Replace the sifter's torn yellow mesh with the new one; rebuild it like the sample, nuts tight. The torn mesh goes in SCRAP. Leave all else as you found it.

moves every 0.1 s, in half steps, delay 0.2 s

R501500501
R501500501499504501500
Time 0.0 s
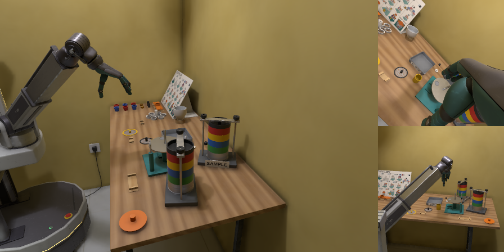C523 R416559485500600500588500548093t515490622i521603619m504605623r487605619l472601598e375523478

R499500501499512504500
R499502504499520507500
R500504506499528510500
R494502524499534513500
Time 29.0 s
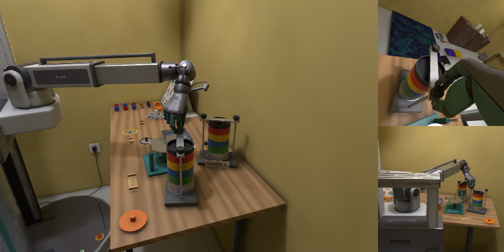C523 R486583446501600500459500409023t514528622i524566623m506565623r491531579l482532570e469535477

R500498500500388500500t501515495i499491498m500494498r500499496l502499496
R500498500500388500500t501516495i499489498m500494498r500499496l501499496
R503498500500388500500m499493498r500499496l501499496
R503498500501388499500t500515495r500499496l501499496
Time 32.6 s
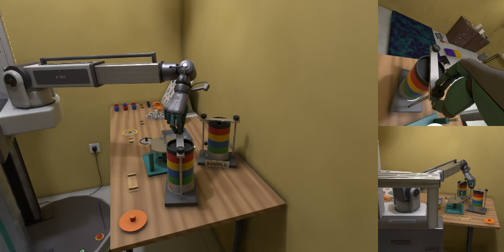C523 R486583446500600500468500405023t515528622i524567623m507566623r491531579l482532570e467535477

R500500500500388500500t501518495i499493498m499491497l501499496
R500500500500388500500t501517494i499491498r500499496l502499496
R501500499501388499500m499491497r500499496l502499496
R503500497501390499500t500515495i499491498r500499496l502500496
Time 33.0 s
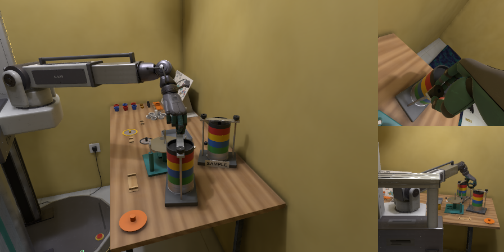C523 R486583445498600500547501412021t516530621i523567623m506565622r491531577l482532568e446535473

R503500497501390499500r500499496l501499496
R503500497503388500500r500499496l501499496
R504500498503388500500r500499496l500499496
R504500498504388498500t499508497i499495499m500496498r500500498l500500499
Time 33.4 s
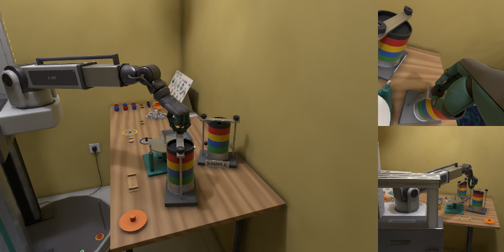C523 R486583445498600499597502475020t516531621i523567623m505564622r491530573l484531563e436535457

R504500501504388498500t500501500i500499500m500499500r500501502l500501502
R504500501503428500500t500499500i500501500m500501500
R503500500501514501500
R499500501501582501500t499500500i500501500m500502500
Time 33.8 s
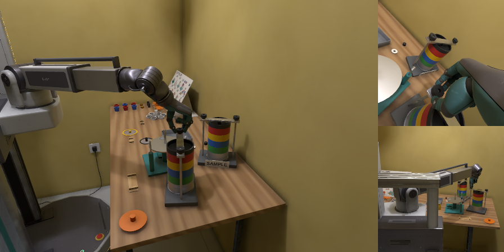C523 R486583445500600499584501554021t516530621i523567623m505564622r492529570l484530560e443535438

R497498503500606500500t500499500i500501500
R497498503499610499500t500497500i500503500m500503500
R500498503499610499500m500502500
R502498504499610499500
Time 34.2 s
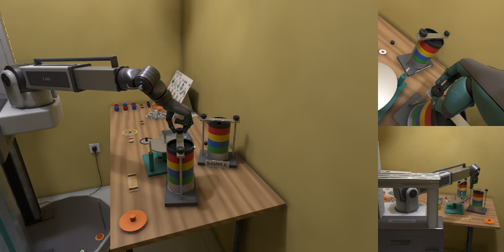C523 R486583445498600500598501518024t516528622i524569623m505566623r492530573l484531562e438535446

R502498504497610500500m500502500r500500501l500500502
R502498504496610499500t500499500m500502500r500501503l499500504
R504498504496612499500t499499500i500499500m501502500l499500505
R504498504497612500500t499503500i500498500m501497500r500501504l499502507
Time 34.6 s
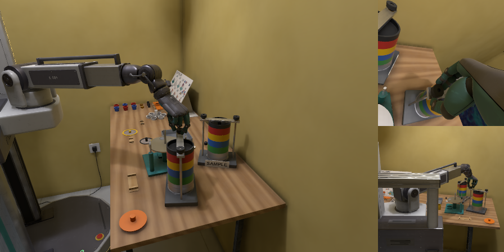C523 R485583445499600502581502441029t516526622i524572623m505568623r492530573l484531562e438535465

R503500503497610503500t499504500i500496500m501496500
R503500503497610503500i500496500m500496500
R504500504499612501500t500504500i500496500m500496500l500500502
R503498503499570501500t500499500i500496500
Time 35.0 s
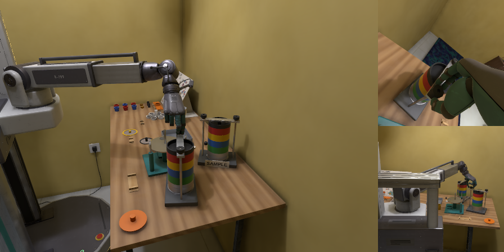C523 R485583445500600501512501401026t515527622i524570623m506567623r492531578l482532569e454535477

R503498500500484503500t501502500i500499500m500499500
R500498500500418503500t502509497i499497499m500497498r500499497l500500499
R500498500499394501500t502517494i499494498m500494497r500499496l501499496
R500500500500390500500t501518494i499492498m500492497
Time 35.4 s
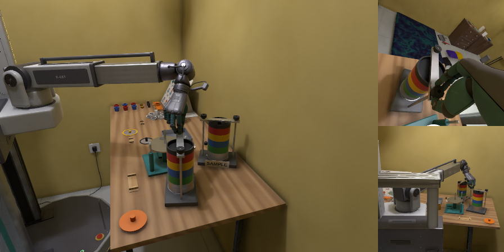C523 R486583445500600501472501404023t515527622i524566623m506565623r492531579l482532570e465535477

R501500499501390499500i499491498r500499496l502499496
R501498499501390499500r500499496l502500496
R501498499501390499500r500499496l501500496
R503500500501392499500t500515495r500499496l501499496
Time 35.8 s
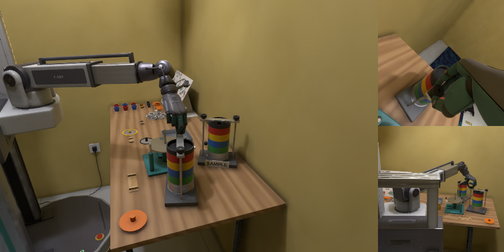C523 R486583445498600500550501413020t516531621i524567623m506564622r492530575l483531566e445535473

R504500498501392499500r500499496l500499496
R504500498503390500500r500499496l500500496
R503500500503390500500r500499496
R504500501503390500500t500508497i499495499m500496498r500500499l501500500
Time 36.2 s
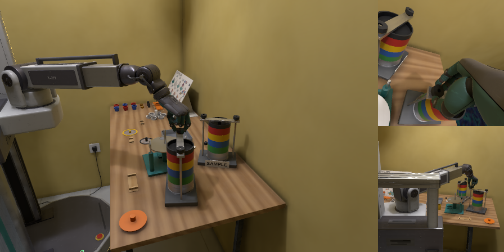C523 R486583445499600499597501476020t515531621i524567623m506564622r492529571l484530561e436535457

R504500501504388501500t500501500i500499500m500499500r500500502l500500501
R504500501504410501500t500499500i500501500m500501500
R503500500503452500500l500500502
Rt500499500i500501500m500501500
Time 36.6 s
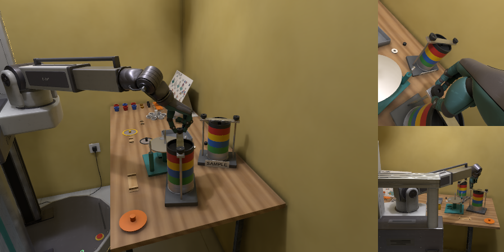C523 R486583445499600499584501555021t515530621i524567623m507565622r492528569l484530559e443535438

Ri500501500m500502500
Rt500497500i500503500m500504500
hold
Rt500497500r500501501l500500501
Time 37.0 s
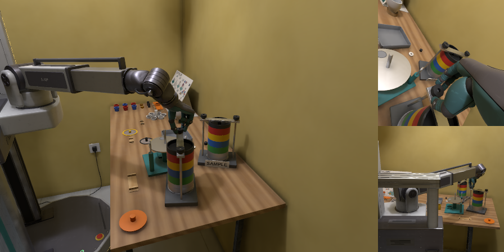C523 R487583444500600500570500571024t516529622i524569623m506566622r492528571l483530561e448535434

R500500503500526500500t500498500m500502500r500501503l500500504
R500500503500566500500t500498500i500499500r499502505l500500505
R499498504500592500500r499502505l499501507
R497498503500598500500r500501503
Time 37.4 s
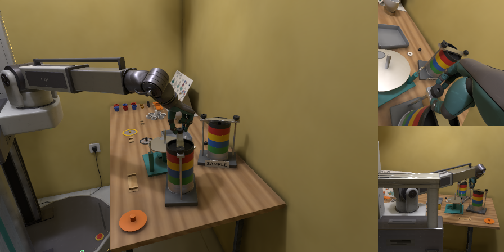C523 R487583444500600500575500566030t515526622i524572623m507570622r492529572l483530562e446535435

R497498503499600499500r500501502l499502504
R499498504497600500500l500501502
R500498506497600500500l500501502
R502498504496600499500l500501502
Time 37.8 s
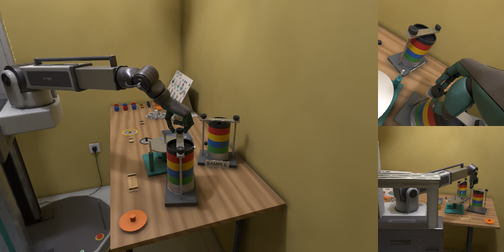C523 R486583445499600501600501501031t515525622i524571623m507571622r492531577l482531568e436535450

R502498504496600499500t500503500i500497500m500497500
R502498504497600500500t500504500i500495500m500496500
R502498504497600500500
R503500503497600500500t500503500i499500500m500496500
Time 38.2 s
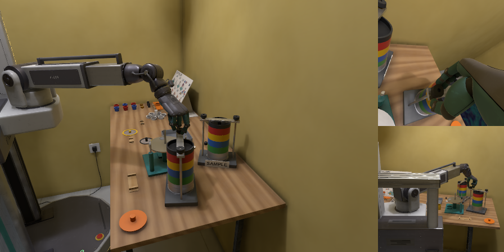C523 R485583445499600501575501434030t515525622i524570623m506570622r491531578l482532570e439535467

R503498503497548500500t499503501i500501500m500496501
R501498501499468501500t500500501i500501500
R500500500500418503500t501505498i500495499m500499499r500500499l501500500
R501500499500404500500t501510496i499492498m500496497r500499496l501499496
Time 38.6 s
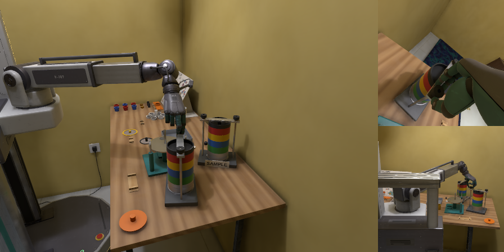C523 R486583445500600500525500403024t515528622i523568623m506566623r491531578l482532570e451535476

R503500500501400499500t501514495i499490498m499495497
R503498500501400499500t501515495i499490498m499493497r500499496l502499496
R503498500501400499500r500499496l502500496
R503498500501400499500t501515495i499490498r500499496l501500496
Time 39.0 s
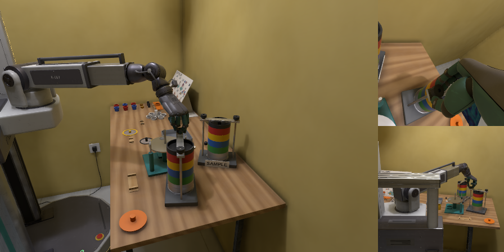C523 R486583445499600500579501439020t516530621i524567623m506564622r491531576l482532567e438535466

R503498500501400499500i498489498m500493498r500499496l501499496
R503498500503400500500i498490498l501500497
R504498501503400500500t500507498i499495499m500497499r500500499l500500499
R504500501503400500500t500499500i501500500m500500499r500501502l500501502
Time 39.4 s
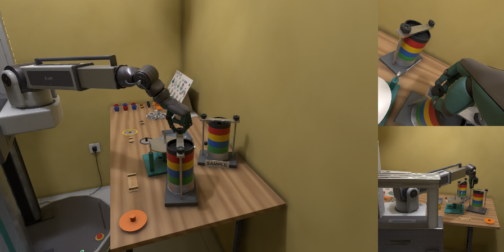C523 R486583445499600499600501508019t515531621i524567623m505564622r492530572l483531562e436535449

R503498503503450500500i500501500m500501500
R501498501501530501500i500501500m500501500
R499500501499582501500t499500500i500501500m500502500l500500501
R497500503500598500500t500499500i500502500m500502500
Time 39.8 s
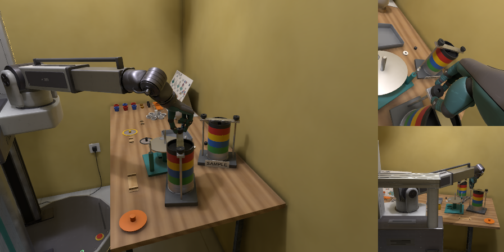C523 R487583445500600500578500563022t516529622i525568623m505564622r492530572l483531562e445535436

R499498504499600499500t500497500i500503500m500503500
R500498503497600500500
R502498504497598500500i500501500l500500501
R502498504499598499500i499499500m501502501r500501505l499501507
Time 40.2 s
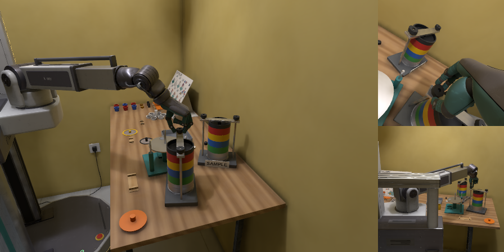C523 R486583445499600501600501501026t515528622i524570623m505567622r492530573l483531563e436535450

R502498504497600500500t500504501i499495500m501498501l499501508
R502500504497600500500i500494500m501496501
R503500505497600500500t500504500i500494500m500495500
R503500503496600502500i500497499m500499499
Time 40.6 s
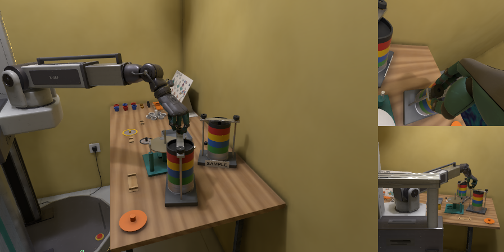C523 R485583445499600502575502434028t515526622i524570623m506569623r492531577l482532568e439535467

R503498503496550502500t501508497i499494499m500496498r500499497l500500499
R501498501499470501500t502515495i498492498m500494497r500499496l501499496
R500498500501418501500
R500498497500402500500t502512496i499493498r500499496l502499496
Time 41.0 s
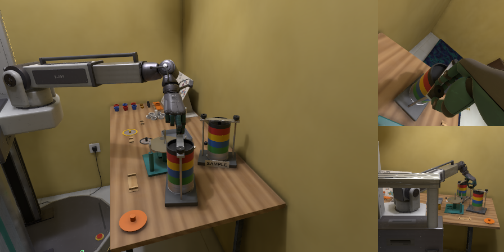C523 R486583445500600500525500403022t514529622i524566623m506566623r492531578l482532570e451535476

R501498499500400500500t501513495i499491498m500494498r500499496l502500496
R501498499500402500500t501515495r500499496l501500496
R503498500501402499500i498490498m500493498r500499496l501499496
R503498500501400499500t500515495r500499496l500499496
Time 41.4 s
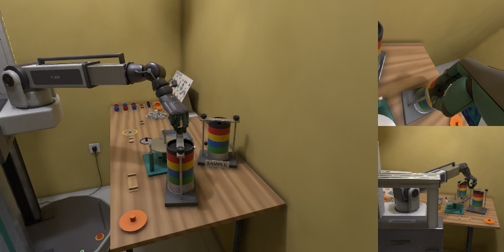C523 R486583445499600500579501439020t516531622i524567623m506565622r492530574l483531565e438535466

R504498498503400500500r500499496l500500496
R506498500503400500500t500514495i499490498l500500498
R504500501503400500500t500507498i500495499m500497499r500500499l501500500
R504500501503400500500t500501500i500501500m500501500r500501502l500500502
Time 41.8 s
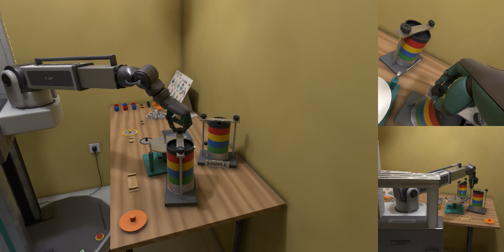C523 R486583445499600499600501508020t516531622i524567623m506565622r492529569l483530560e436535449

R504498501503424500500t500499500
R501498501503464500500i499501500m500501500
Ri500501500m500501500
Rt500499500i500502500m500502500
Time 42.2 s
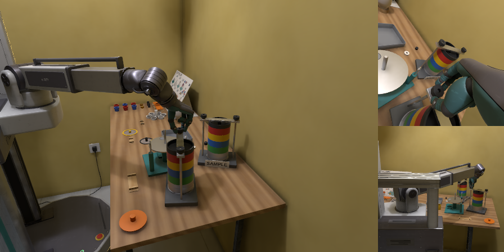C523 R486583445500600499573500568023t516529622i524568623m506566623r492529570l483530560e446535435

R503500503t500496500i500504500m500505500
Ri500503500
Rm500503500r500500501l500500502
Ri500499500r500501503l500500504
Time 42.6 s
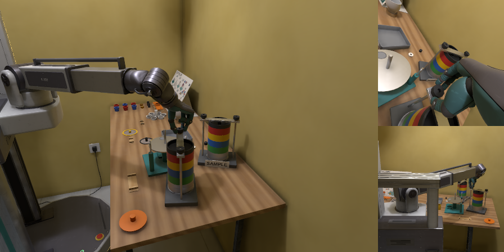C523 R486583445500600500571500571027t516528622i524570623m506568623r492530570l483530561e447535434

Rt499499500i500499500l500500505
Rr499501503l500500505
Rr499501503l500500503
Rr499501503l500501503
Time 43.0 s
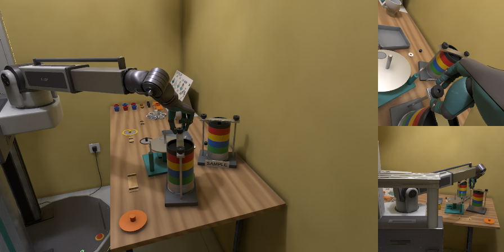C523 R487583445500600500571500571031t516525622i524571623m506571623r492530573l483530564e448535434

R502500504499508501500
R500500503499544501500r500500502l500501502
R499500501499578501500l500501502
R497500503499594499500l500501502
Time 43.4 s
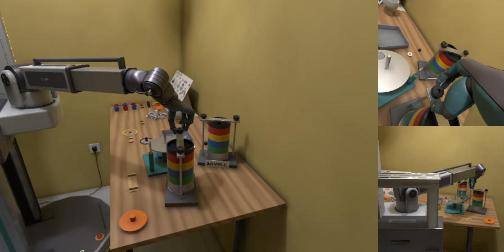C523 R487583445499600500575501566032t515524622i524571623m506571623r491532577l483531568e447535434

R497498503499596499500l500501502
R499498504499596499500
R500498503499596499500
R500498503496598499500
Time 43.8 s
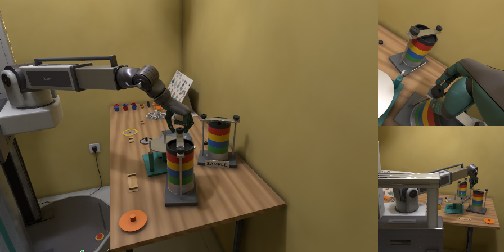C523 R486583445499600501600501504032t515524622i524571623m506571623r491531578l482532569e437535448

R500498503497598500500
R502498504497596500500
R502498504497596500500t500502500i500496500m500498500
R502498504497598500500t500505500i500493500m500495500
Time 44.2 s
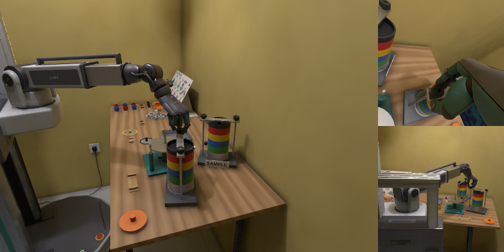C523 R486583445499600501578502437032t515524622i524571623m506571623r491531579l482532570e437535464

R503500503497598500500i500493500
R503500503496598502500t500505500i500498500m500495500
R502500504497578503500t500502500i500497499m500498500
R501498501499510501500t501506498i499493499m500498499r500499498
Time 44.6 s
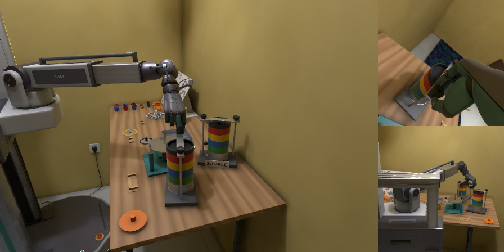C523 R486583445500600501517501401023t515528622i524567623m506567623r491531579l482532570e451535476

R500498500501440501500t502512496i498489498m500494498r500499496l501499497
R497498500501408501500t502515495i498489498m500493497l501499496
R500498500500404500500t501515494i498488497r500499496l502499496
R500498500500404500500t501516494r500499496l502499496
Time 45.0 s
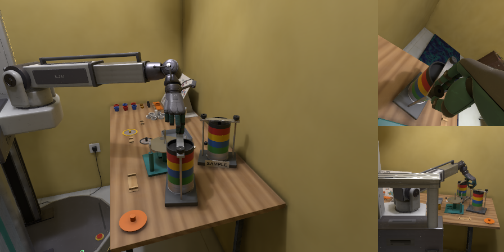C523 R486583445499600501523501403021t516530622i524566623m506565622r491531577l483531568e454535477

R500498500501402499500r500499496l501500496
R500498500501402499500r500499496l501499496
R501498499501404499500m499494498r500499496l500500497
R503498500501404499500i498487497r500499496l500500497
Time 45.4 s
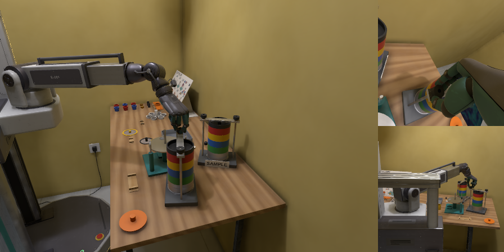C523 R486583445498600500582501442020t516530621i524566623m506565622r492530573l484531563e439535467

R503500500501402499500
R503500500501402499500t501515495m500494498r500499496l500500498
R503498500503402500500t500511496i499491498m500496498
R504500501503402500500t500503499i500498500m500499500r500500501l500500501
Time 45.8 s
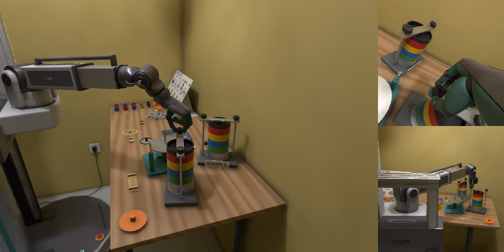C523 R486583445499600499599501510020t516530621i524566623m506564622r492529569l483530559e436535451

R504500501503412500500t500499500i500501500m500501500
R503498500501446501500
R503500500501480501500i500501500m500502500
Rt500499500i500501500
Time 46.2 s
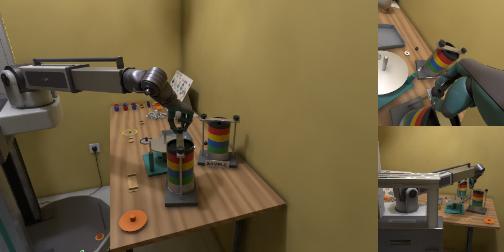C523 R487583445500600500573500568022t516529622i524567624m506565622r492528569l483530559e446535436

Rt500497500i500503499m500504500
Rt500496500i500504499m500503500
R500500503500506500500t500497500l500500501
R500500503500542500500m500501500r500501503l500500502
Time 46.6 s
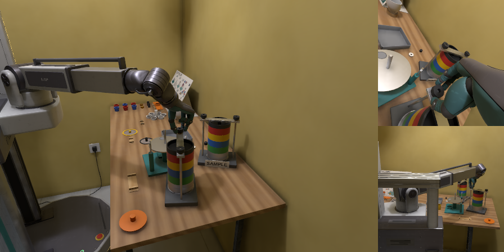C523 R487583445499600500570500571027t516527622i524570623m506568622r492528570l483530560e448535434

R499500504497584500500i500500501m500501500l499501508
R496498504497606500500i500499500r500501503
R497498503499612499500t499499500i500499500m501501500r500501503l500501503
R500498503499612499500m501501501r500501503l500501502
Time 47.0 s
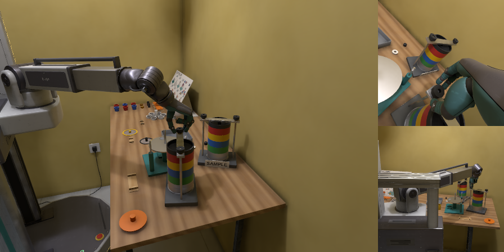C523 R486583445499600500593501537031t516525621i524572623m506570622r492529572l483531564e442535440

R502498504497610497500r500501503l500501502
R502498504497610497500
R502498504497612500500r499501502l500501504
R503498505497612500500
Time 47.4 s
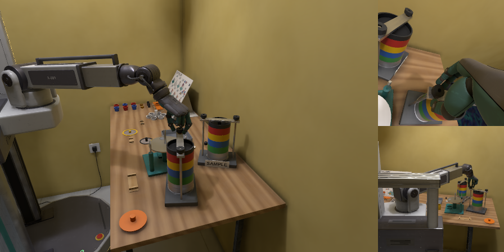C523 R486583445499600501590501457032t515524621i524571623m507571623r492531576l482532567e436535459

R504496504497612500500t500500501m500498500
R503498503496612502500t500504501i500496500m500494500
R503498503496612502500
R503500503499612501500t500506500i500496500m500494500
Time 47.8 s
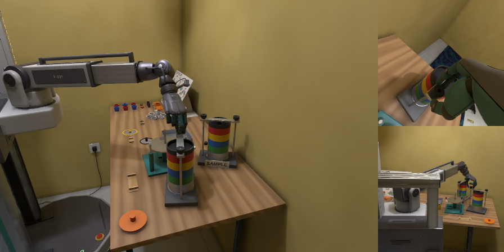C523 R486583446500600502529501404031t515524622i524571623m507570623r491532578l482532570e447535474

R503500503499602501500t500505499i500496500m500500499
R503498503497530503500i500499500m500498499
R501496501500444503500t502509497i499497499m499494498r501499497l501500498
R499496501501400501500t503515495i499493499m499489497r501499496l501499496
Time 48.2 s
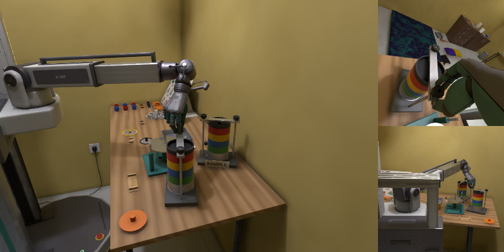C523 R486583446501600500458500409023t514529622i524567623m507567623r491532578l482532570e469535477

R500496500500390500500t502517494i499491498m499489496l502499496
R500494500500388500500i499490498r500499496l502499496
R500496500500388500500t500517494m500490496r500499496l502500496
R500496500500388497500r500499496l501499496
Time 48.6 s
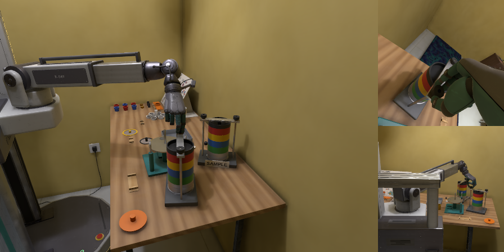C523 R486583446499600501528501404020t516531622i524566623m506564623r492531575l483531566e454535477

R500496500503388497500r500499496l501499496
R501498499501388499500t500517494r500499496l500499496
R503498500501390499500
R503498500503390500500r500499496l500500498
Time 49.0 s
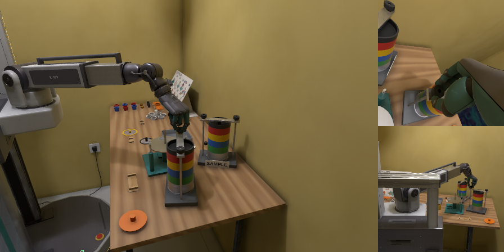C523 R486582445498600500590501456019t516531622i524566623m506564623r492529571l484530561e437534464

R504500498503388500500r500499496l500501498
R504500498504388498500
R503498500504394498500t500516494r500500496
R504498501503428500500
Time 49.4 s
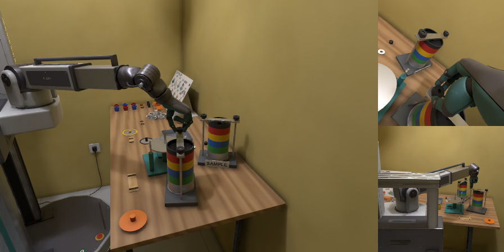C523 R486582445499600499593501536019t515531622i524566623m506564623r492528567l483530558e438534445

R503498500
hold
Rt499514495i499492498m500492497r500501498
Rt499511497i499494499m500493498
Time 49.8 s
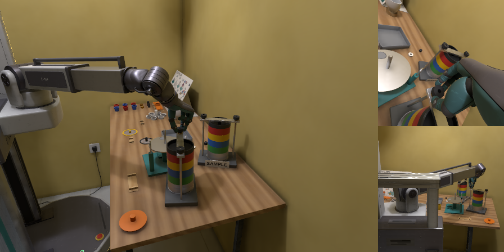C523 R486582445500600499571500571019t515531622i524566623m506564623r492528565l483531557e447534434

hold
hold
hold
hold
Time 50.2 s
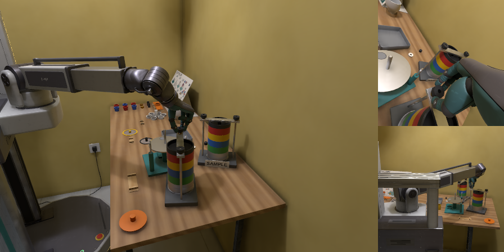C523 R486582445500600500571500571020t515530622i524566623m506564623r493529564l483531557e447534434

R501498501
R501494501
R501490501
R501490501
R501490501
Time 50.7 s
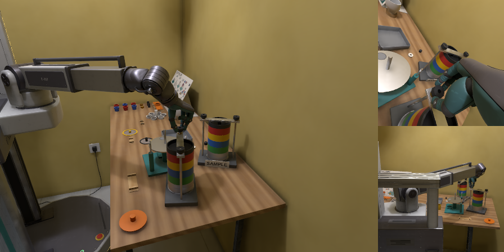C523 R486581445500600500571500571020t515530622i524566623m506564623r493529564l483531557e447534434

R500490503
R500492503
hold
hold
